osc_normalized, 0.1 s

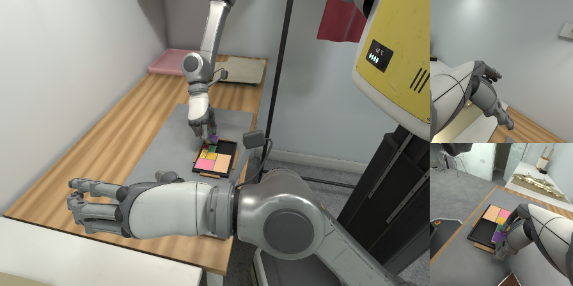R 434 -238 45, -31 12 -94, 38 93 -1, 13, tips 16 30 123, 18 71 124, 7 48 72, -11 45 64. L 603 120 278, 58 -72 -39, -81 -48 -34, 104, tips 9 10 133, 25 -112 135, 7 -113 135, -11 -113 131. Base. Camera 495 369 555, -8 -75 -66, -99 12 -1

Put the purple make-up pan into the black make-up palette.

[0.002, 0.003, -0.003, 0.015, 0.016, -0.007, 1.00, 0.000, 0.000, 0.000, 0.000, 0.000, 0.000, 0.000, 0.000, 0.000, 0.000, 0.000, 0.000, 0.000, 0.000, 0.000, 0.000, 0.000, 0.000, -1.00, 0.000, 0.000, 0.000, 0.000, 0.000, 0.000, 0.000, 0.000, 0.000, 0.000, 0.000, 0.000, 0.000, 0.000, 0.000]
